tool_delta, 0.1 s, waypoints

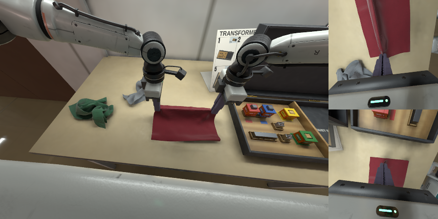R 223 397 279, 0 100 0, -9 0 -100, 2. L -31 398 295, 0 100 0, -10 0 -99, 2. Base. Head 6 54. Camera 1267, 0 81 58, 100 0 0

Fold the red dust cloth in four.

R500487530500500501499 L498488530499500499498 B500500500 E505498
